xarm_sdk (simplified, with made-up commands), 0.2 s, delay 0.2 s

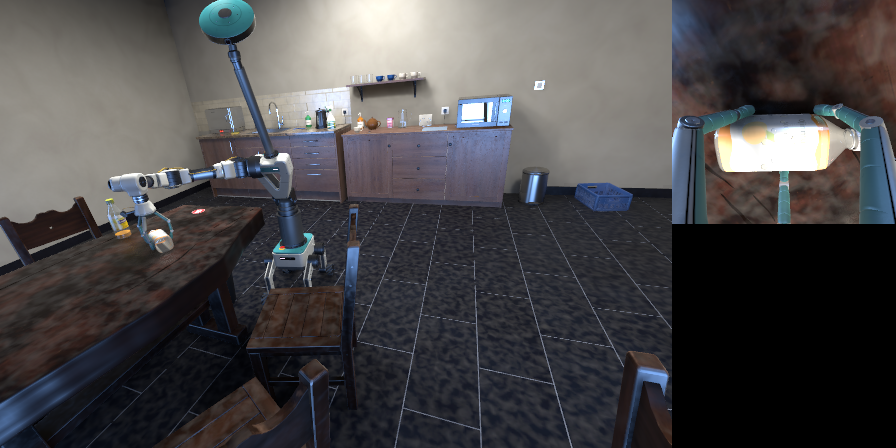R 741 -369 788, 0 0 -100, -92 -39 0, 102, tips 0 -57 199, 50 29 199, -50 29 199. Base. Camera 1817 767 1375, -89 -22 -41, -20 98 -9
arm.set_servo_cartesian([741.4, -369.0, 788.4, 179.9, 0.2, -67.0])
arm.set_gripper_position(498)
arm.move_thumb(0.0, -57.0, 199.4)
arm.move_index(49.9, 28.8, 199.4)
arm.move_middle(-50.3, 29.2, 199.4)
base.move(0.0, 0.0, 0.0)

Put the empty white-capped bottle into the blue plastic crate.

arm.set_servo_cartesian([741.7, -369.4, 785.6, 180.0, 0.2, -67.0])
arm.set_gripper_position(440)
arm.move_thumb(0.0, -50.5, 199.5)
arm.move_index(44.0, 25.6, 199.5)
arm.move_middle(-44.4, 25.1, 199.5)
base.move(0.1, -0.1, 0.0)
